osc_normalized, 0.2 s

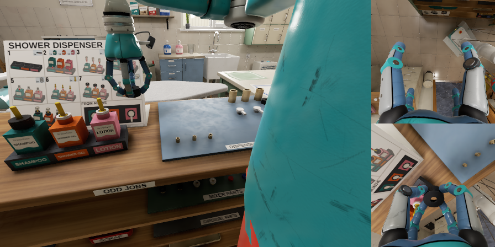R 442 -320 158, 0 0 -100, -69 73 0, 34, tips 0 -23 123, 25 0 123, 0 24 123, -23 0 122. L 436 285 323, 0 0 -100, 0 -100 0, 126, tips 0 73 123, 73 0 123, 0 -73 123, -73 0 123. Base. Head -58 31. Camera 124 -77 280, 45 -73 -52, -85 -53 0

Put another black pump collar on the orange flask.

[0.165, 0.227, 0.086, -0.001, 0.003, 0.547, 0.70, 0.000, 0.000, 0.000, 0.000, 0.000, 0.000, 0.000, 0.000, 0.000, 0.000, 0.000, 0.000, 0.000, 0.000, 0.000, 0.000, 0.000, 0.000, -1.00, 0.000, 0.000, 0.000, 0.000, 0.000, 0.000, 0.000, 0.000, 0.000, 0.000, 0.000, 0.000, 0.000, 0.000, 0.000, 0.000, 0.000]
